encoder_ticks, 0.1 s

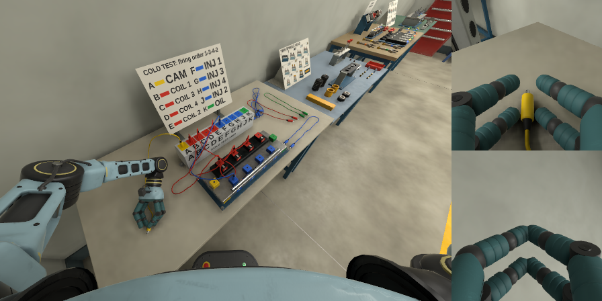R joints 44 71 -2 136 27 -10 105, 395 -171 1544, 51 60 61, -1 -71 71, 0, tips 19 -3 129, 19 6 130, -19 5 130, -19 -5 130. L joints 67 36 -119 66 120 -106 -67, 268 282 847, -93 4 -37, 5 100 0, 14, tips 19 16 130, 19 -14 130, -19 -15 130, -19 16 130. Torso joints 766. Base. Head -2 52. Camera 128 -3 1459, 61 -2 -79, -4 -100 0
2544,2856,2027,3597,2358,1933,3248,0,19,-3,129,19,6,130,-19,5,130,-19,-5,130,2809,2452,698,2796,3412,845,1291,14,19,16,130,19,-14,130,-19,-15,130,-19,16,130,766,0,0,2048,2025,2641

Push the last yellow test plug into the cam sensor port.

2549,2854,2021,3596,2357,1933,3247,0,19,22,111,19,-34,97,-19,-34,96,-19,34,96,2807,2450,698,2790,3410,846,1288,20,19,19,131,19,-17,131,-19,-19,131,-19,18,131,766,0,0,2048,2026,2641
